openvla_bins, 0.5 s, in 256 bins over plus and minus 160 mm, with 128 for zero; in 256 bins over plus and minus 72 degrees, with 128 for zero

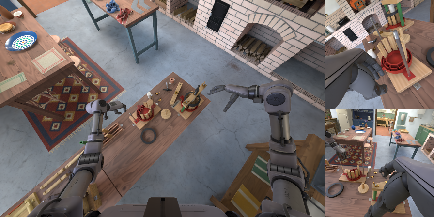R 292 -38 576, -42 55 72, -51 -80 31, 96, tips 15 -12 123, 26 105 124, 5 106 125, -16 106 122, -40 102 103. L -319 26 862, 8 45 89, -75 62 -24, 21, tips 15 -29 124, 22 -65 125, 5 -64 125, -11 -40 66, -27 -37 59. Base. Head 0 69. Camera 981, 0 -36 -93

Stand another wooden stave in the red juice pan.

128 128 128 128 128 128 255 128 128 128 128 128 128 128 128 128 128 128 128 128 128 128 94 141 124 128 125 131 54 128 128 128 128 128 128 128 128 128 128 128 128 128 128 128 128 128 128 128 128
